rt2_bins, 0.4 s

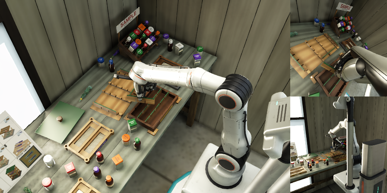R 588 -89 141, -5 17 -98, 36 -92 -18, 0, tips 21 58 176, 33 76 178, 10 78 177, -14 61 80, -31 59 73. Base. Camera 60 653 1288, 35 -52 -78, -83 -55 -1

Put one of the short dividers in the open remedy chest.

0 108 131 127 135 129 80 254 128 128 128 128 128 128 128 128 128 128 128 128 128 128 128 128 128 128
